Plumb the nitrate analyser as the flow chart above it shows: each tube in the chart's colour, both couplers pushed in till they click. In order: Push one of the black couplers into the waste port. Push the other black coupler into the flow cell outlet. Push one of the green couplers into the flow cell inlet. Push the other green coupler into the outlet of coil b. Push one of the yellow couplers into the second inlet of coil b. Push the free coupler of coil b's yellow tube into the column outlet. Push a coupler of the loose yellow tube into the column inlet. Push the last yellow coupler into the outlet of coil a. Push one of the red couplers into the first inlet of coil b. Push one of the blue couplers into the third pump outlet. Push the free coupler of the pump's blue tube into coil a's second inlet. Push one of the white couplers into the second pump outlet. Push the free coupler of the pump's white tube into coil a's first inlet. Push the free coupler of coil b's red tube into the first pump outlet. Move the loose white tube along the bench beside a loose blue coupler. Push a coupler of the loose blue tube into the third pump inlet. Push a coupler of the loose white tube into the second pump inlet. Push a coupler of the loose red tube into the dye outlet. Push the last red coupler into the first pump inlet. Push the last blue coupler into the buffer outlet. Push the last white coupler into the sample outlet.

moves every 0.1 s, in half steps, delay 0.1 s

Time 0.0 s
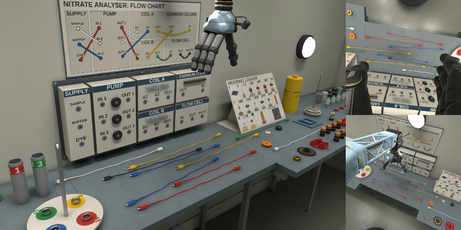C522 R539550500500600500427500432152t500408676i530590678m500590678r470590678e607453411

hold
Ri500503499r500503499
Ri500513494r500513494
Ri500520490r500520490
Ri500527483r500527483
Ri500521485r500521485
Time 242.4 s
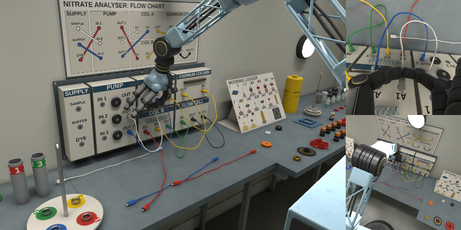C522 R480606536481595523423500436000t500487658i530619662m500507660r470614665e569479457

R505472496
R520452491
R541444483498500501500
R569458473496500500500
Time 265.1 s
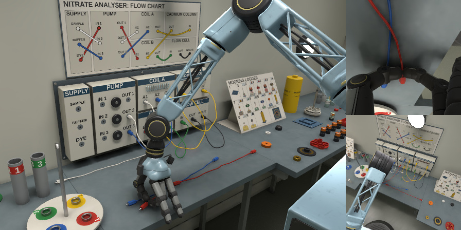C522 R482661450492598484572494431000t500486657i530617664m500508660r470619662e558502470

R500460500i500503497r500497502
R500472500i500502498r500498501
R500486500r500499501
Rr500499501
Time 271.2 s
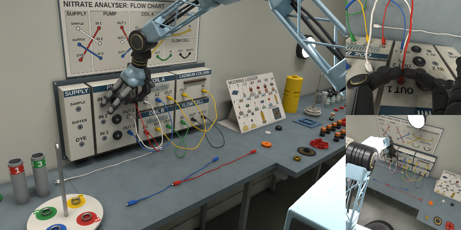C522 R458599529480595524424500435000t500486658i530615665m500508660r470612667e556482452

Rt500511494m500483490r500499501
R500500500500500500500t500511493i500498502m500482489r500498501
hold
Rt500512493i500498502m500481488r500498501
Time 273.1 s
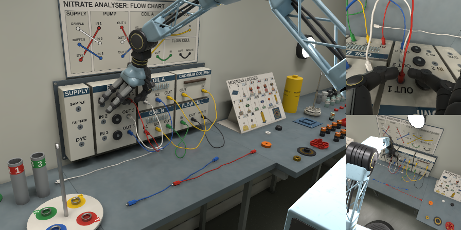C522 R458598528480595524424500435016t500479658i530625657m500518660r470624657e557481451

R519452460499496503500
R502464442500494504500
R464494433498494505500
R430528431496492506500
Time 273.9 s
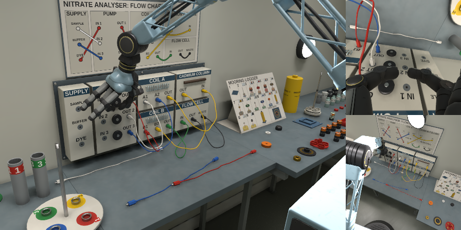C522 R442603505471594519431493428016t500479658i530625657m500518660r470624657e552481446

R446588459498490510500
R450592464498490510500
R454598466498490510500
R457602474500492509500
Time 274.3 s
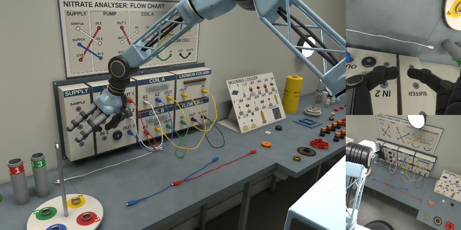C522 R431622497464592515437488424016t500479658i530625657m500518660r470624657e543491449

R460604481500492509500
R466604489499494507500
R475600498500496504500
R484582503
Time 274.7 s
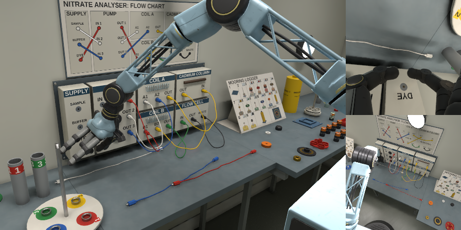C522 R424643494460591513440485421016t500479658i530625657m500518660r470624657e535506454

R491558504
R496532506
hold
hold
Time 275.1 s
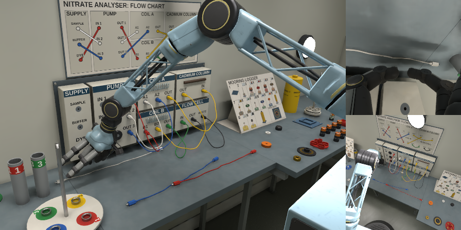C522 R423652495460591513441485421016t500479658i530625657m500518660r470624657e532512455

hold
hold
R497504503
R493510510
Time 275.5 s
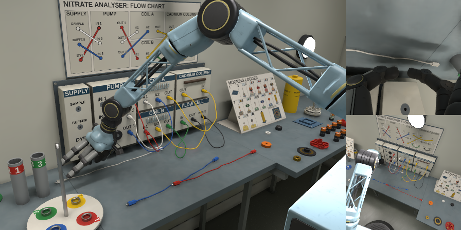C522 R423652495459590513441485421016t500479658i530625657m500518660r470624657e532512455

R487524519
R483534525
R484544523499502503500
R488546517
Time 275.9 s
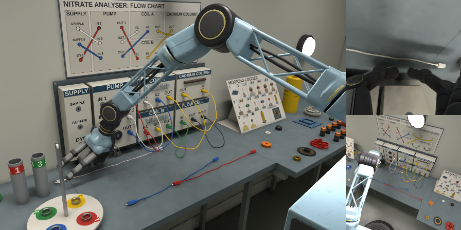C522 R419658499459590513440484421016t500479658i530625657m500518660r470624657e530521458

R495538509
R497524503
R498510501
R500506500t500500501
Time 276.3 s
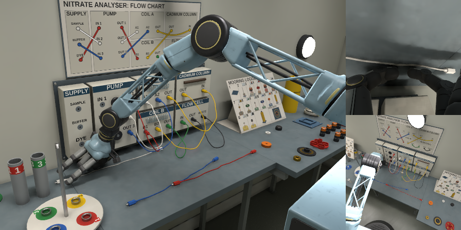C522 R419663501459590513440484422015t500479657i530625657m500518660r470624657e529525459

hold
hold
R509504496t500499502
R518502492500498500500
R537502485499494498500t500498503
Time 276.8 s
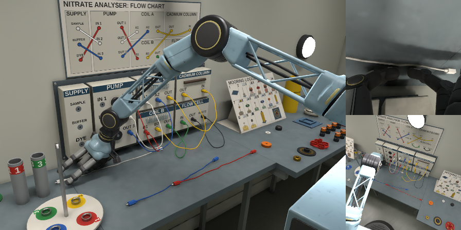C522 R420663501459590513440484421014t500481657i530625657m500518660r470624657e529524459

R550504479497484495500
R559506475497462488500t500497502
R557508471497442484500t500497502
R555506472497428479500
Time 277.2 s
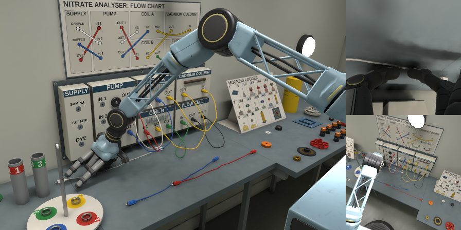C522 R429663496462592506455487412014t500480658i530625657m500518660r470624657e539522467

R554506473499424478500
R551506476502426479500t500497502
R547506478504434480500
R538506482504450485500
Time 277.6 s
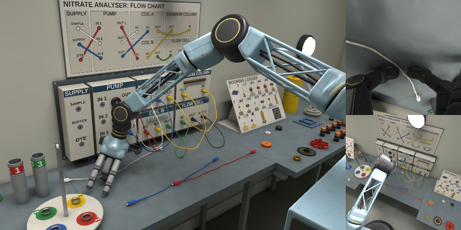C522 R440664491476597492503492400016t500479658i530625657m500518660r470624657e546527475

R527504487501468488500
R516504492499486494500
hold
hold
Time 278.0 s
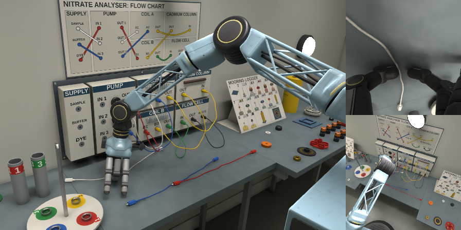C522 R444664489484598490522493403016t500479658i530625657m500518660r470624657e547527476

hold
R502504499500500500500t500501501m500498500
R502504499503500501500t500505500m500495500
Rt500505500m500495500
R501504497t500505500m500495500
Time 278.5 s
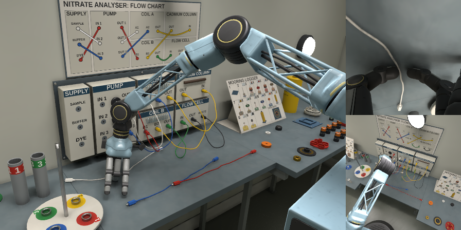C522 R444664489484598491522495403011t500481658i530625657m500515660r470624657e547527475

Rm500495500
R503502497t500503500m500495500
R506496493t500503500m500495500
R511490490t500504500m500495500
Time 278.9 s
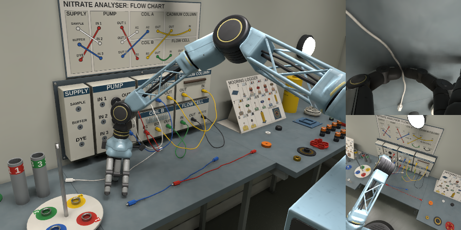C522 R445664489484598491522495403001t500485657i530625657m500509660r470624657e547526475

R522480485t500504500m500495500
R529474482t500504500m500495500
R527476483t500505500
R519484489t500506499
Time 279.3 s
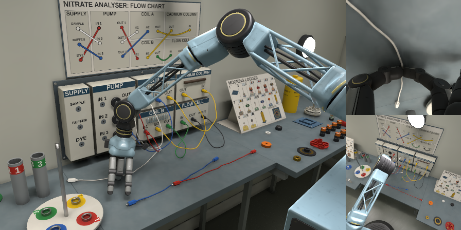C522 R449660486483598491522495403000t500488659i530625657m500506662r470624657e550519475

Rt500509494i500497503m500484490r500497503
Rt500517487i500493506m500471478r500495504
R500500500t500524481i500493506m500463466r500492506
Ri500492506m500463466r500492506
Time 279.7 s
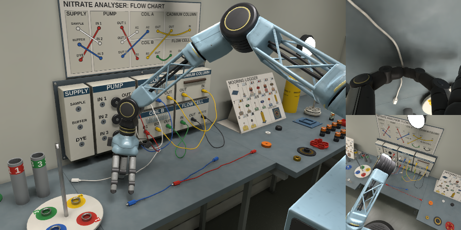C522 R451659485484598491522495403000t500489659i530620661m500507662r470621660e551518475

R504498498i500492506r500492506
R511494495i500492506r500492505
R524488489i500492505r500492505
R548482480i500492505r500492505
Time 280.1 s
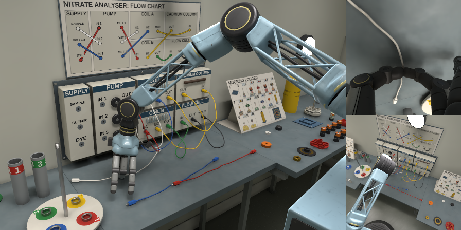C522 R452658484484598491522495403000t500489659i530611668m500507662r470610667e553516475

R569478473499498498500i500493504r500493504
R586480467i500492504r500493504
R596484469r500493504
R602490477i500494503
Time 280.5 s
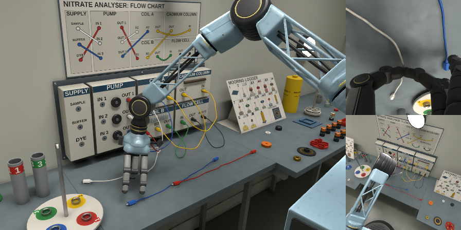C522 R467654479484598491523495403000t500489659i530601673m500507662r470602672e562504474

R605494489499498498500i500494503r500494503
R604500507498498496500
R602502521498498496500i500497501
R598504536
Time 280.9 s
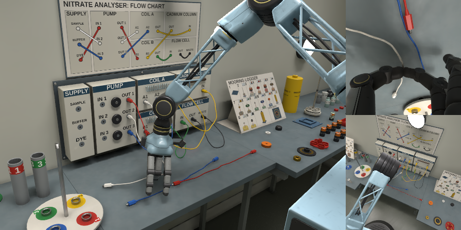C522 R488653478485598491523494403000t500489659i530595676m500507662r470596675e575496475

R594508547498498496500
R587510559
R581512566
R577516572499498498500
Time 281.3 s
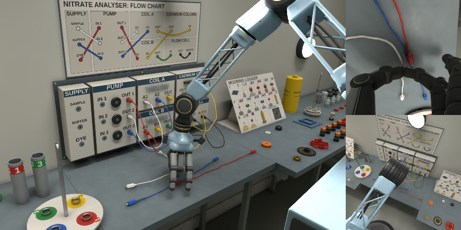C522 R507655488487599490524493403000t500489659i530594676m500507662r470595676e589497480

R574520574
R567522579
R561522580501500497500
R554524579
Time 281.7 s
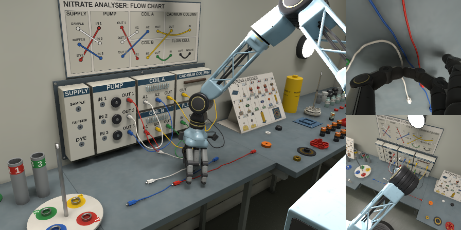C522 R521659504487599489525493404000t500489659i530594676m500507662r470595676e602503486

R545524569
R534520555500500500500
R521516536
R511510519
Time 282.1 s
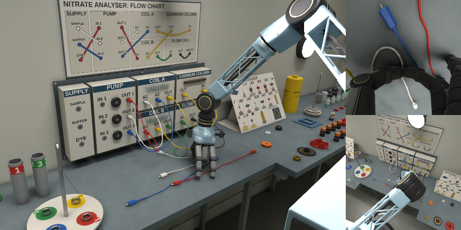C522 R530663517488599488525491404000t500489659i530601673m500507662r470595676e609510491

hold
Ri500492504
hold
R500500500500500500500
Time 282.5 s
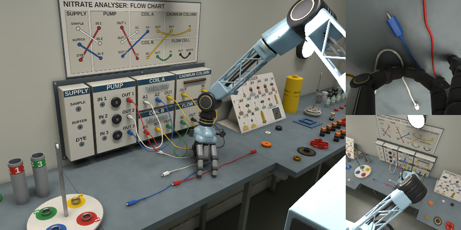C522 R530663518489599488525491404000t500489659i530603672m500507662r470595676e609510491

hold
hold
Ri500494503
hold
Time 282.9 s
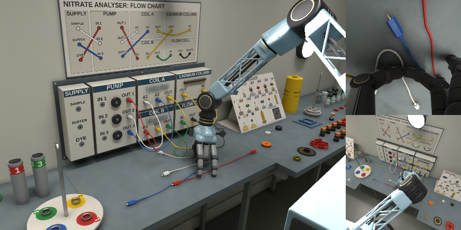C522 R531663519489598487524489404000t500489659i530600673m500507662r470595676e609511491

hold
R500500500500500500500
hold
hold
hold
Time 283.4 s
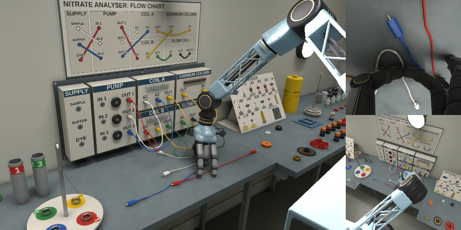C522 R531663519489598486524489404000t500489659i530599674m500507662r470595676e609511491

R500500500500500500500
hold
hold
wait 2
Rt500520484i500501500m500467472r500503499
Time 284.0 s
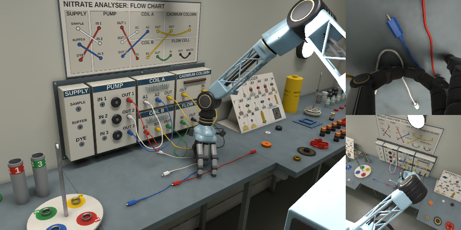C522 R531663519490598485524488404000t500489659i530598674m500507662r470595676e609511491

Rt500508492i500506497m500484486r500515492
Rt500494497i500515491m500505496r500520488
Rt500490499i500523485m500512498r500521486
Rt500490500i500519487m500514499r500517488
Rt500493501i500512491m500509501
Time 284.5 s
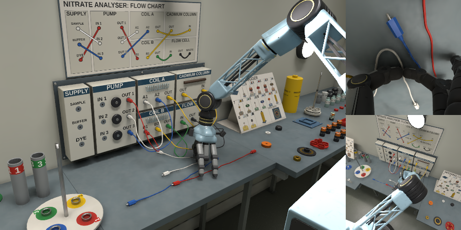C522 R531663519489598486524489404007t500483657i530617663m500514659r470617663e609511491

Rt500498500m500503500
hold
Ri500502498m500499500
hold
R500492500505498502500
R498482501508496503500
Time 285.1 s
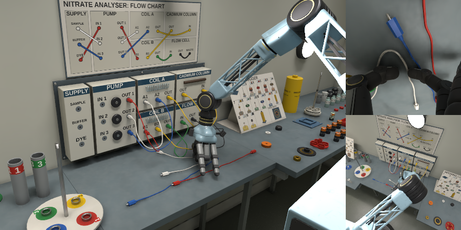C522 R531663519489598486524489404016t500479657i530623659m500519660r470625657e609510491

R497458499
R496430495503496501500
R479416479501492502500
R457418456501488502500
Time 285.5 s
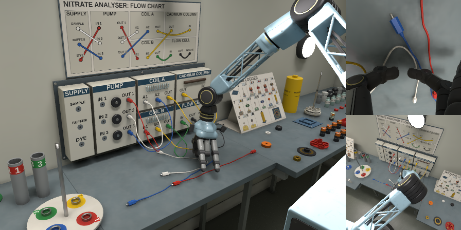C522 R530652518488599490527493404016t500479658i530623659m500518660r470625657e611501486

R439434436500484500500
R432444425500482500500
R428454421498482501500
R426460422498482501500
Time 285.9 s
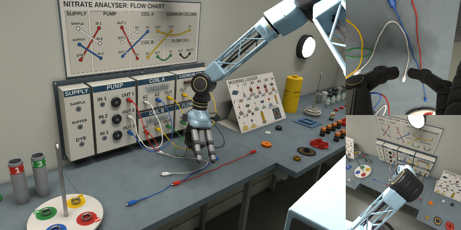C522 R518639505489599489538494408016t500479658i530623659m500518660r470625657e605492480

R425470420498482501500
R424478416499480503500
R422488417499480503500
R422498417499482503500
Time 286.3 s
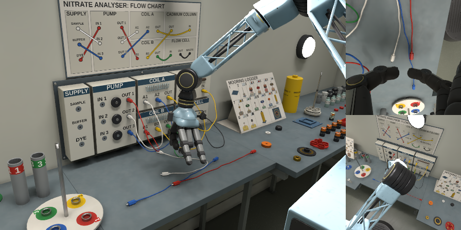C522 R503633488489599487550494414016t500479658i530623659m500518660r470625657e594490476

R422510417499482503500
R424518416499482503500
R425526418499484503500
R425534420499488503500
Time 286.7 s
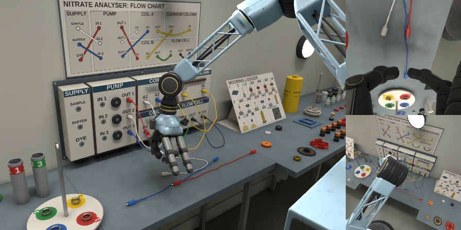C522 R487635471490598485561494421016t500479658i530623659m500518660r470625657e580493474

R431544426501492502500
R440550437
R458548453500498500500
R477540473
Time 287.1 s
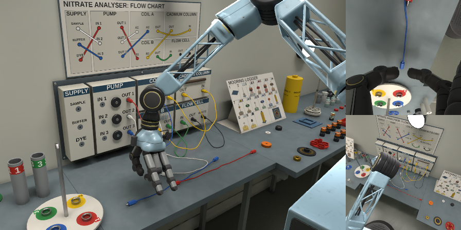C522 R474645456490598485565495424016t500479658i530623659m500518660r470625657e565499472

R493526490
hold
R500500500
hold
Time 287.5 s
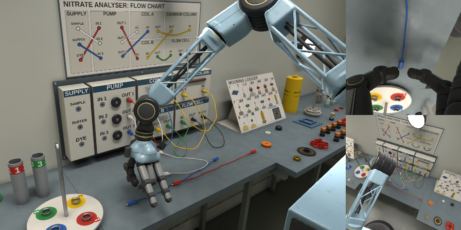C522 R472649454490598485565495424016t500479658i530623659m500518660r470625657e562501472

hold
R500504500
R500512500500502500500
R497528499500506500500
R497542499500510500500
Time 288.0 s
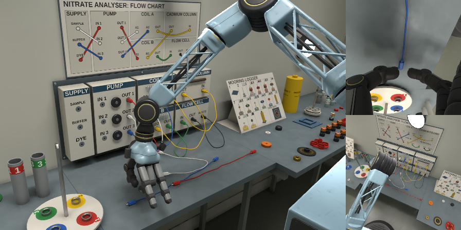C522 R472652454490598485563495423016t500479658i530623659m500518660r470625657e561503472

R497552499500508500500
R497554499
R500544500500502500500
R499530498
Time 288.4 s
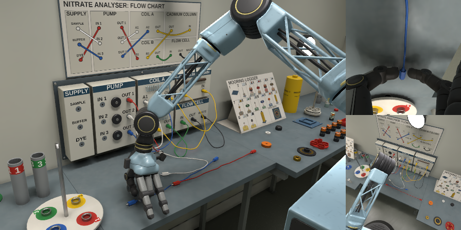C522 R471662453489598485560494420016t500479658i530623659m500518660r470625657e556509473

R500516500
hold
hold
Rt500499501i500502498
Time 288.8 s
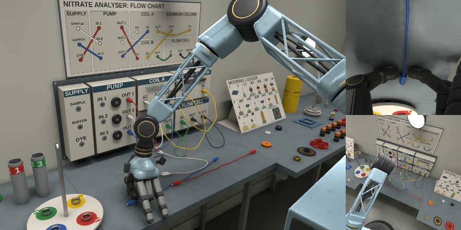C522 R471664453489598485560495420015t500480657i530623659m500518660r470625657e555509473

Rt500502501m500497500
Rt500503501m500496500
Rt500504501m500496500
Rt500503501m500495500
Rt500503501m500495500
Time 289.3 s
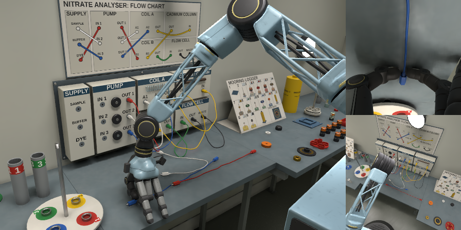C522 R471664454489598486560495420008t500483657i530622659m500515660r470625657e555509473

Rt500503501m500495500
Rt500503501m500495500
Rt500503501m500496500
Rt500502499i500502498m500495497r500499501
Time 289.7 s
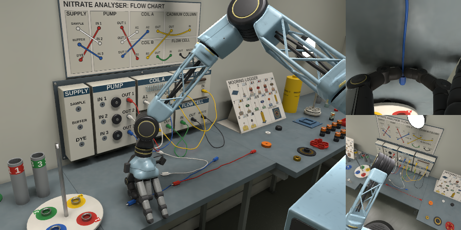C522 R471664454489598485560495420001t500486657i530622659m500510660r470625657e555509473

Rt500502499i500501499m500495497r500498502
Ri500500499m500494497r500497502
Ri500500499
hold
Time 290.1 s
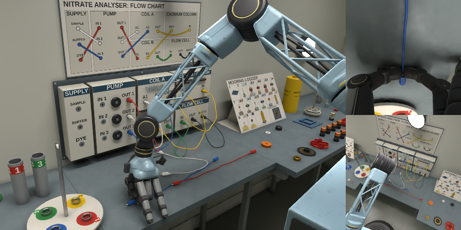C522 R471664453489598485560495420000t500486657i530619662m500509660r470621660e555509473

Ri500502498r500497502
R500498500
R500490500
R500474500
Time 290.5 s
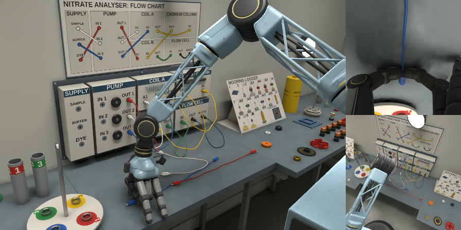C522 R471663453490598485560494420000t500486657i530617664m500509660r470619661e556509473

R500458500t500503499r500499501
R500458500i500504497r500498502
R502468499i500503497r500498502
R499482498r500498502
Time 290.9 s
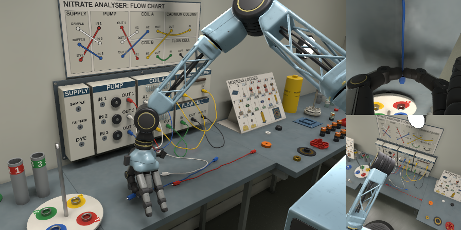C522 R471656453489598485560495420000t500486658i530618663m500509660r470617663e559504472

Ri500501499
Ri500497502r500498501
hold
hold
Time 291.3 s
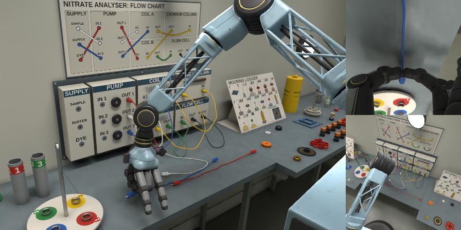C522 R471655453489598485560494420000t500486658i530616664m500509660r470615665e559504472

R500490500
R499474498
R498446496
R495420494
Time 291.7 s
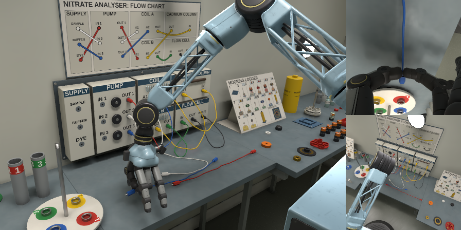C522 R471650453489598485560495420000t500486658i530615664m500509660r470615665e561501471

R490400492
R486392489500500500500
R483388486r500501500
R483384486
